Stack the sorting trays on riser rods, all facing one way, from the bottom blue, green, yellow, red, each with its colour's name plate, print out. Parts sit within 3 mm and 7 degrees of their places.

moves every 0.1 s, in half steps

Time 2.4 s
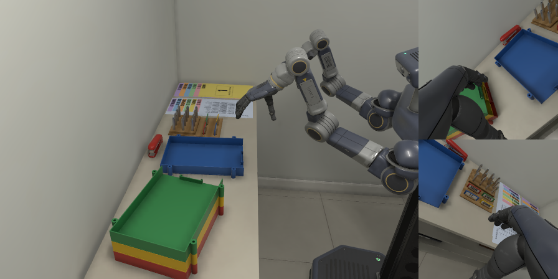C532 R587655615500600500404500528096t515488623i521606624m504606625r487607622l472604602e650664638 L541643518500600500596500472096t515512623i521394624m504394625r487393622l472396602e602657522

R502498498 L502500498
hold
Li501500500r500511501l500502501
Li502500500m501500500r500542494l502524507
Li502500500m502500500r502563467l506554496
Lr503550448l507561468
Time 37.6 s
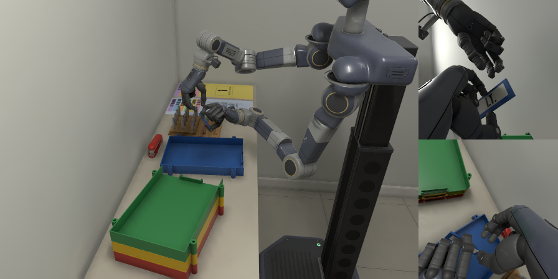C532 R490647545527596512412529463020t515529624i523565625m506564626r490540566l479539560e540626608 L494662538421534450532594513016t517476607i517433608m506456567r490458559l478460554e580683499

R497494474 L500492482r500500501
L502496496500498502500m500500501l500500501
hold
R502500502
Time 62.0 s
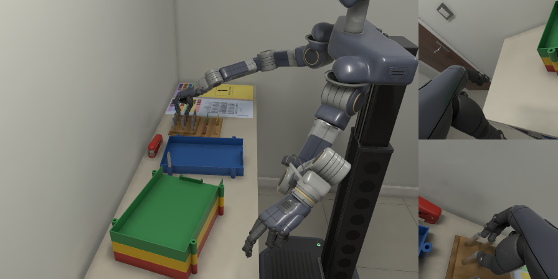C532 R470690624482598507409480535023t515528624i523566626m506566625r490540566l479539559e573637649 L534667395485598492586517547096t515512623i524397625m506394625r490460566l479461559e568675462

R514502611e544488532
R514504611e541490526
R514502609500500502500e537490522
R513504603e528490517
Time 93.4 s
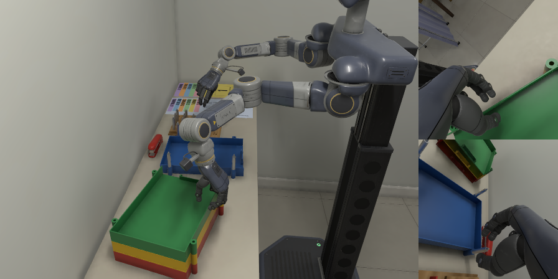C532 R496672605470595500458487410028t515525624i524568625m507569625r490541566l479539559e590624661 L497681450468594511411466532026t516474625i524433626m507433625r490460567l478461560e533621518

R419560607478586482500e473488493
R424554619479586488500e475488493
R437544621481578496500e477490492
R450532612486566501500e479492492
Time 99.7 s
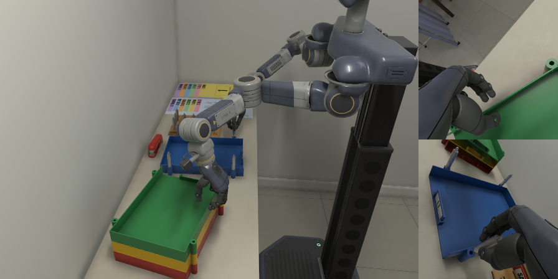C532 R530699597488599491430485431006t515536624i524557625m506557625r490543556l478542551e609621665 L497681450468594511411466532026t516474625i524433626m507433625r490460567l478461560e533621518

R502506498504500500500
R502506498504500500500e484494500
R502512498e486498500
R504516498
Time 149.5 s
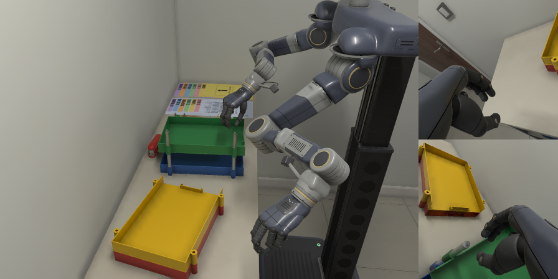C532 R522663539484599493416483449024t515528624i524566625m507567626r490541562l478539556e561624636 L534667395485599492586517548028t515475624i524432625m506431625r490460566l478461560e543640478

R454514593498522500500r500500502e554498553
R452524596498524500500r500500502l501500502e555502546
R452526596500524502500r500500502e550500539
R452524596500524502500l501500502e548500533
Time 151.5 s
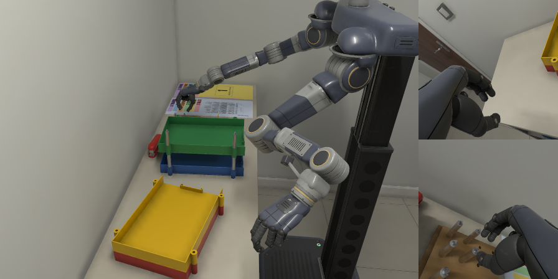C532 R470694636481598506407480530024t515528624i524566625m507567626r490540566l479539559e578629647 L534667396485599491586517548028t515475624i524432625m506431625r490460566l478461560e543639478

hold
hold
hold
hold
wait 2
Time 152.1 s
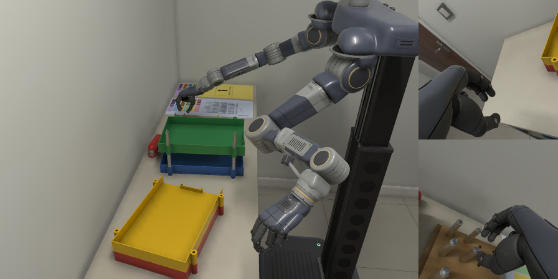C532 R470695636481598507407479530024t515528624i524566625m507567626r490540566l479539559e578629647 L534667396485598491586517548028t515475624i524432625m506431625r490460566l478461560e543640478

R502498498
hold
hold
hold
R504516500
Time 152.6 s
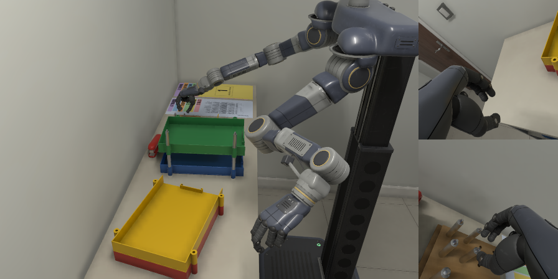C532 R470695636481598507407479530024t515528624i524566625m507567626r490540566l479539559e578629647 L534667396485598491586517548028t515475624i524432625m506431625r490460566l478461560e543640478

R504534500498500502500t500504500i500496500m500495499
R504548500t500505500i500495500m500494499
R502550500i500495500m500494500
R502544500t500504500i500495500m500495500
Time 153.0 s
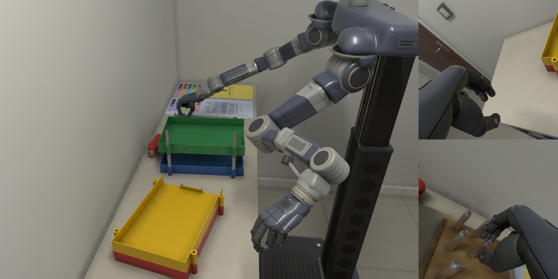C532 R470705636480598506407479530014t515532624i524562625m507561625r490540566l479539559e578634643 L534667396485598491586517548028t515475624i524432625m506431625r490460566l478461560e543640478

R502534500t500504500i500495500m500495500
R504518500t500504500i500495500m500495500
Rt500499500i500494500m500495500
R502500500t500502499i500499499m500499499
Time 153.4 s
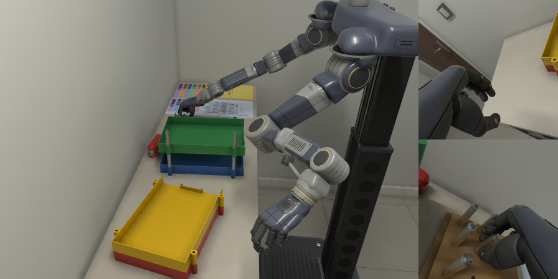C532 R471709636480598506407479530008t515534625i524557626m507557626r490540566l479539559e578636641 L534667396485598491586517548028t515475624i524432625m506431625r490460566l478461560e543640478

Rt501507498i499498499m499498498r500500499l500500499
Rt501513496i499498498m499497497r500500497l501500497
Rt501511497i499496498
R502496502i499495498r500500497l501501497
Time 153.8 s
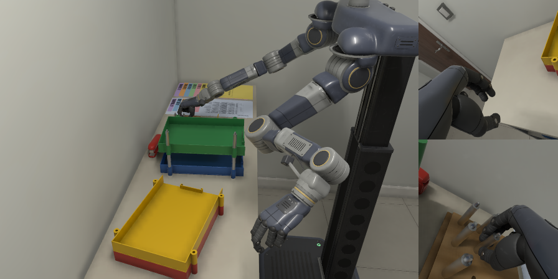C532 R470710636480598506407479530006t515536624i524557625m506556625r490540563l479539557e577637641 L534667396485599491586517548028t515475624i524432625m506431625r490460566l478461560e543640478

R502482502m500496499r500500497l501500497
R502464500l500500498e498478516
R502442496r500500497l500500498
R501424494500500498500t501507498l500500498
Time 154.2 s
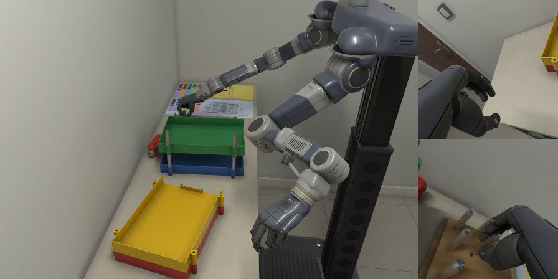C532 R470703636480598506407479530006t515536624i524557625m506556625r491540560l479539554e578633644 L534667396485598491586517548028t515475624i524432625m506431625r490460566l478461560e543639478

R500410486r500501497l500501498
R497404476500500498500l500501498e488454523
R495418452m500497499r499501498e475460509
R490434429500500496500t500508498r499501499l500501499
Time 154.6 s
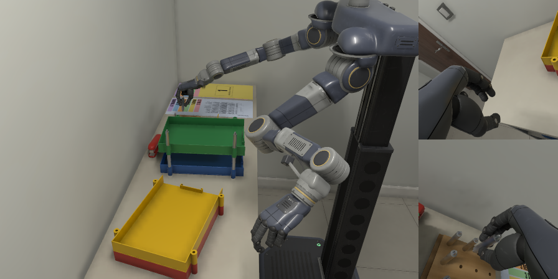C532 R470685632481598506407480531006t515536624i524557625m506556625r491541557l479540552e576624648 L534667396485598491586517548028t515475624i524432625m506431625r490460566l478461560e543639478

R487442415t500509497m500496498
R487446413498500498500r500502499l500501499
R489454413t501509497e451480473
R491466416500500498500
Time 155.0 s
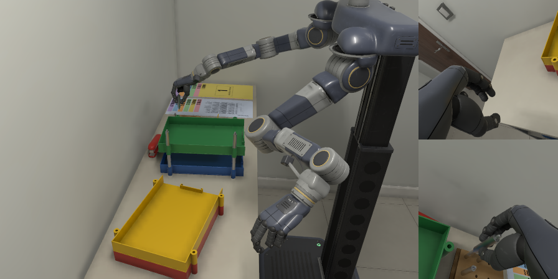C532 R466672611483598505407482531006t515536624i524557625m506556625r490543556l478542551e567621644 L534667396485599491586517548028t515475624i524432625m506431625r490460566l478461560e543639478

R493488438
R496508464
R500512486
hold
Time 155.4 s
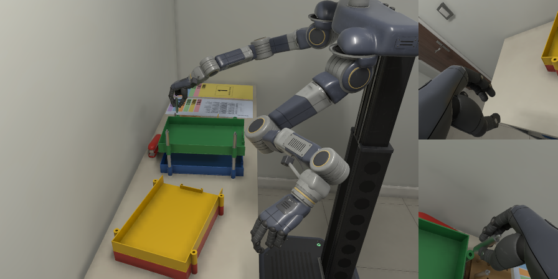C532 R465672601484599505406483531006t515536624i524557625m506556625r490543556l478542551e562621639 L534667395485599491586517548028t515475624i524432625m506431625r490460566l478461560e543640478

hold
hold
hold
hold
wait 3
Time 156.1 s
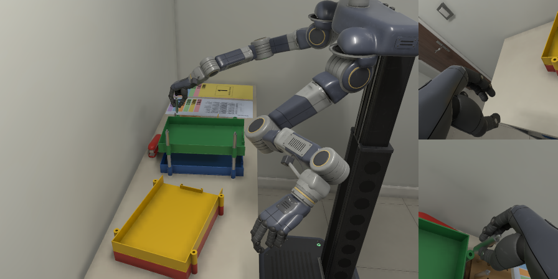C532 R465672601484598505406483531006t515536624i524557625m506556625r490543556l478542551e562621639 L534667396485599491586517548028t515475624i524432625m506431625r490460566l478461560e543640478

R504508502
R506516501500500498500
R506518501
R504516500
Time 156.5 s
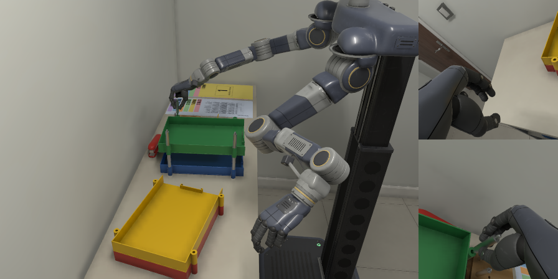C532 R466675602485599505406484531006t515536624i524557625m506556625r490543556l478542551e562622639 L534667396485599491586517548028t515475624i524432625m506431625r490460566l478461560e543640478

R502518500
R502518502
R502510502
hold
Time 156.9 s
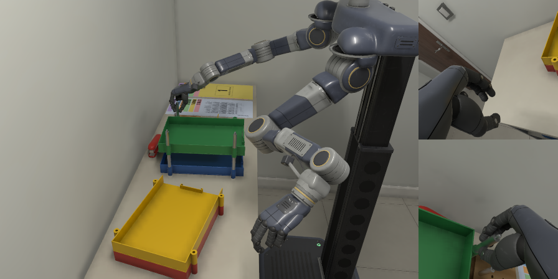C532 R466678602484599505406484531006t515536624i524557625m506556625r490543556l478542551e563624638 L534667396485598491586517548028t515475624i524432625m506431625r490460566l478461560e543639478

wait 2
Rt500504499i499497499m500498499
R502500502t500499500i500500501m500499500
Rt500499500i500502500m500502500
R502498502t500498500i500503500m500503500
R502492502t500497500i500504499m500504500e496490502
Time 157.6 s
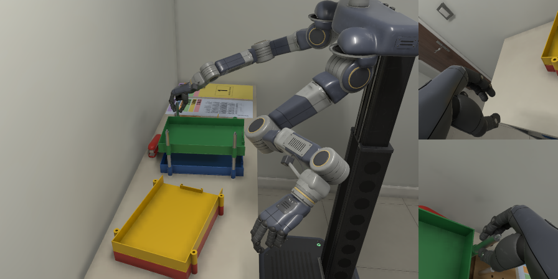C532 R466678602485599505406484531010t515533624i524560625m506558625r490543556l478542551e563624638 L534667396485599491586517548028t515475624i524432625m506431625r490460566l478461560e543640478

R502482502t500493500i500507500m500509500r500499502l500499501
R504468502t500495500m500507500r500497503l501498505
R504458500r500498506l500499504
R502446500t500499500r500499504l501498504
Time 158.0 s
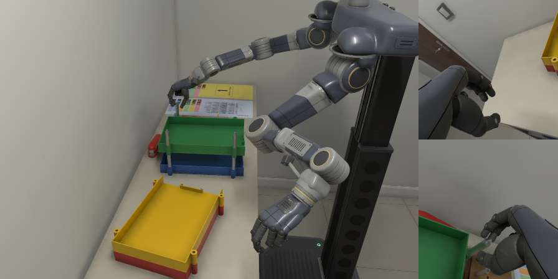C532 R466671602484599505406484531023t515528624i524566625m506566625r490540561l478540555e562621639 L534667396485598491586517548028t515475624i524432625m506431625r490460566l478461560e543640478

R505440506500498500500l500499504e495470513
R521452528500490502500r500500502l501499504e522474534
R538476552500482502500r500500502
R543520562500476502500r500500502
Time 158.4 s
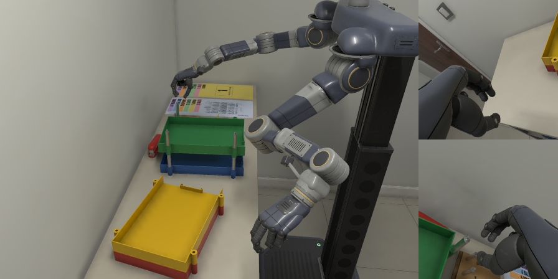C532 R470663609483598504404482522023t515528624i524566625m506566625r490540563l479539559e568616647 L534667395485599491586517548028t515475624i524432625m506431625r490460566l478461560e543639478

R540562558500472502500r500500502
R538582550500470504500r500500502e567528527
R533586547500472504500r500500502e557514522
R528588539500472502500
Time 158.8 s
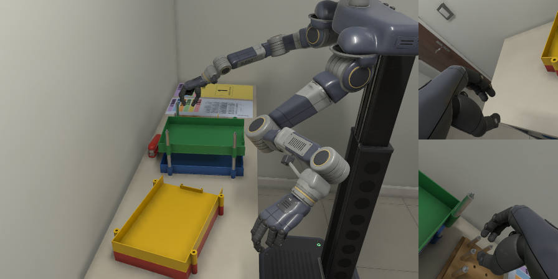C532 R478682620480598501402480500023t515528624i524566625m506566625r490540566l479539559e583621653 L534667396485598491586517548028t515475624i524432625m506431625r490460566l478461560e543639478

R526586531498474502500
R516568520498482502500
R507546509
R502522500
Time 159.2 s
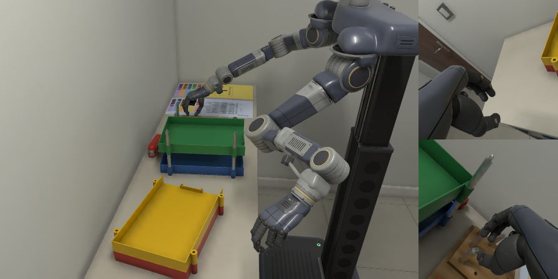C532 R480695624480598498403480490023t515528624i524566625m506566625r490540566l479539559e585622654 L534667396485598491586517548028t515475624i524432625m506431625r490460566l478461560e543639478

R502506498
hold
hold
R504516500
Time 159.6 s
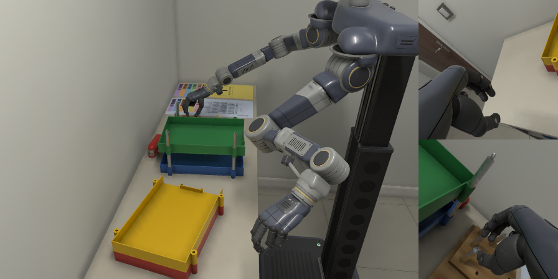C532 R480696623480598498403479490023t515528624i524566625m506566625r490540566l479539559e585623654 L534667396485598491586517548028t515475624i524432625m506431625r490460566l478461560e543639478

R504534498t500503500i500495500m500497500
R504546498t500504500m500496500
R502550498i500494500m500496500
R502546500t500504500i500494500m500496500
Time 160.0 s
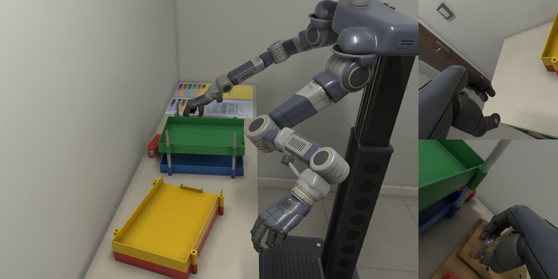C532 R481706623480598498403480490014t515531624i524560626m506562625r490540566l479539559e584628650 L534667396485598491586517548028t515475624i524432625m506431625r490460566l478461560e543639478

R502534500i500494500m500496500
R502518500500500502500t500503500i500494499m500496500
Rt500504500i500494499m500496500
Rt500499500i500499500m500495500
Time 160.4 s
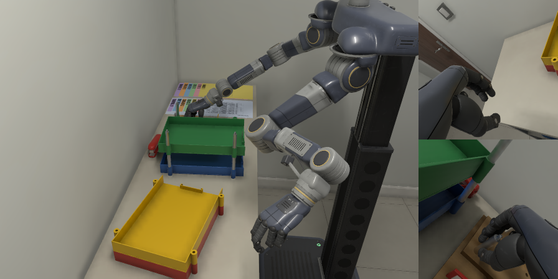C532 R480710623479598498403479490007t515534625i525555625m506558625r490540566l479539559e583630649 L534667396485598491586517548028t515475624i524432625m506431625r490460566l478461560e543639478

Rt500502500i499499500m500499500
Rt501507498i499498499m500499499r500500498l500501499
Rt501508498i499497499r500500497l500500497
R502496500t501508498i499495499m500496499
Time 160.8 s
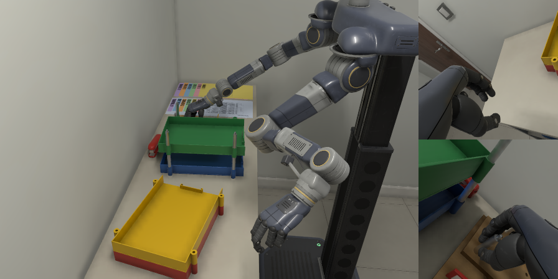C532 R480710623479598498403479490007t515535624i524555626m506558625r490540564l479539557e583630649 L534667396485598491586517548028t515475624i524432625m506431625r490460566l478461560e543639478

R502482500m500496498r500500497l501500497
R506466497r500500497
R519448490500498500500i499496498l501501498e516478522
R536434482500494498500t501508498r500500497l500501498e529470531
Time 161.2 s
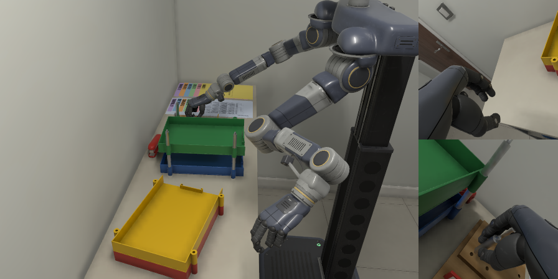C532 R483701622479598498403479489006t515534624i524554626m506557625r491540561l479540554e586628651 L534667396485599491586517548028t515475624i524432625m506431625r490460566l478461560e543639478

R556426474502492498500t501509497e544472532
R567424467500490498500r500501498l500501498
R570424462500490498500t501510497i499495499m499496499r499501498
R570426462500490498500i499495498m499495498
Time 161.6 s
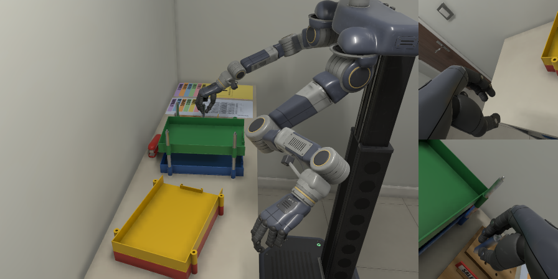C532 R497685615480598497404480482005t515535624i524554626m506557625r490541558l479541552e598622658 L534667396485598491586517548028t515475624i524432625m506431625r490460566l478461560e543639478

R570428462500490498500r500501498l500501499
R572432460500490496500
R580446457500488496500r500501499l500501499e542466516
R587464452500488498500e549478511
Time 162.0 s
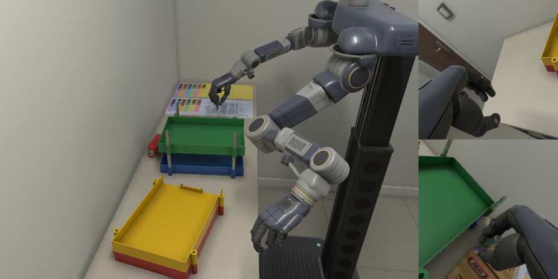C532 R513672606482598496405482475005t515535624i524553625m506557625r490542557l478542551e608616662 L534667396485599491586517548028t515475624i524432625m506431625r490460566l478461560e543639478

R593478452500490498500
R590488454500490498500
R565504465
R538516478500496498500
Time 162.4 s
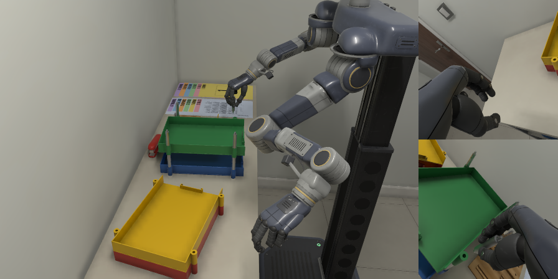C532 R529671597483598495406482470005t515535624i524553625m506557625r490542556l478542551e620617661 L534667396485598491586517548028t515475624i524432625m506431625r490460566l478461560e543640478

R515514490
R504506500
hold
hold
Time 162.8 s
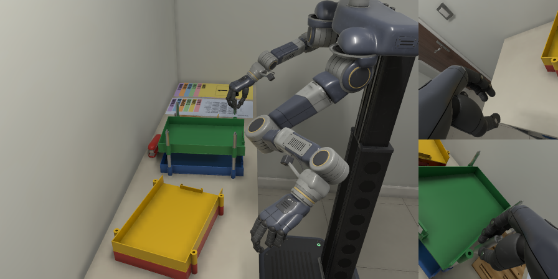C532 R530672597484599495407483469005t515535624i524553625m506557625r490542556l478542551e621618660 L534667396485599491586517548028t515475624i524432625m506431625r490460566l478461560e543640478

R504504498502500498500
R504508496
R502510496504500500500
R502510498504500500500t500510497r500501499
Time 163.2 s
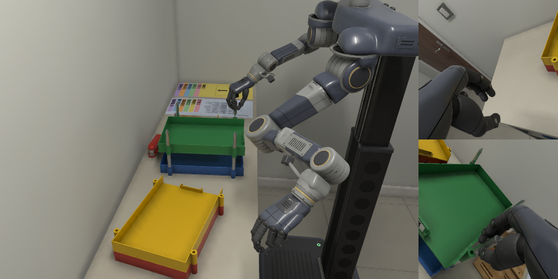C532 R530674596485599497406484468005t515535624i524553625m506557625r490542556l478542551e620620660 L534667396485598491586517548028t515475624i524432625m506431625r490460566l478461560e543640478

R504512498
R504514500
R502518500t500506498i499497499m501497499
R502518500r500500501
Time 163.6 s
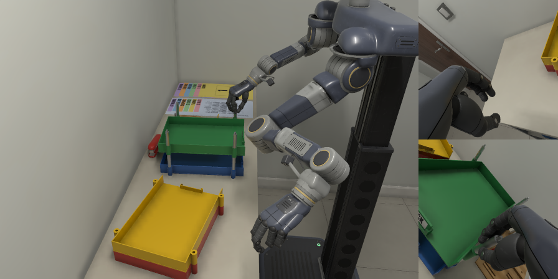C532 R530678596485599497406485468005t515535624i524553625m506557625r490543556l478542551e621622659 L534667396485598491586517548028t515475624i524432625m506431625r490460566l478461560e543640478

R502512500l500499501
Rt500507498
Rt500508498m499496498
Rt500509498i499496499
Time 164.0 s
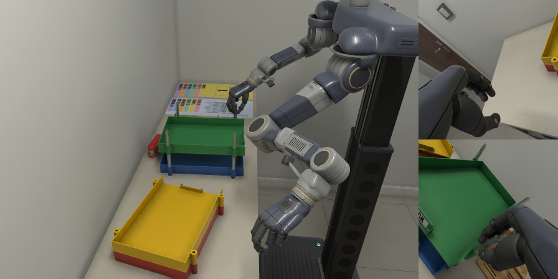C532 R530678596485599497406485468005t515535624i524553625m506557625r490543557l478541552e621623658 L534667396485598491586517548028t515475624i524432625m506431625r490460566l478461560e543639478

Rt500507498i499497499
Rt500502500i500499500m501499500
R502500502t500499500i500501500m501501500
Rt500497500i500502500m501502500
